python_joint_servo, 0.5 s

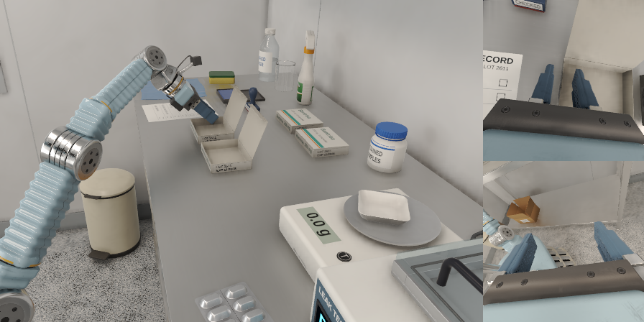R joints -22 -11 -41 88 34 93 109, 389 -301 937, 30 82 -50, 85 -46 -26, 94. L joints 69 15 -36 39 49 78 131, 178 827 931, 52 50 -69, 70 -71 1, 32. Torso joints 252. Camera 790 -110 1363, -42 78 -46, 87 49 2
right.servo_j([-0.389, -0.187, -0.714, 1.540, 0.598, 1.617, 1.901])
right.gripper.move(0.094)
left.servo_j([1.204, 0.266, -0.633, 0.679, 0.861, 1.363, 2.285])
left.gripper.move(0.032)
torso.move(0.252)

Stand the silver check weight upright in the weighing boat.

left.servo_j([1.181, 0.253, -0.634, 0.714, 0.841, 1.340, 2.277])
